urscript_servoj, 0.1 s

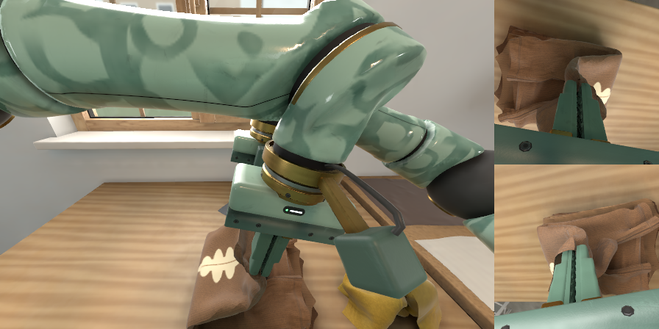R joints 123 15 -70 85 148 -127 -62, 560 -10 958, 0 21 -98, 1 -98 -21, 2. L joints 151 2 -92 97 -92 121 -130, 412 -18 959, -1 22 -98, 2 98 22, 3. Torso joints 103. Base. Head 0 26. Camera 279 0 1161, 90 0 -44, 0 -100 0
servoj([2.1504, 0.2686, -1.2252, 1.4819, 2.5784, -2.2094, -1.0749]) # right
rq_move(250) # right
servoj([2.6304, 0.0434, -1.6128, 1.7016, -1.6126, 2.1047, -2.2624]) # left
rq_move(248) # left
set_torso([0.103])
set_base([0.000, 0.000, 0.0000])
set_head([-0.0025, 0.4501])

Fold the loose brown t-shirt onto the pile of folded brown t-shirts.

servoj([2.0841, 0.3348, -1.1816, 1.5580, 2.5310, -2.1686, -1.1006]) # right
rq_move(255) # right
servoj([2.6293, -0.0384, -1.6450, 1.6519, -1.6244, 2.1175, -2.2641]) # left
rq_move(255) # left
set_base([0.000, 0.000, -0.0003])
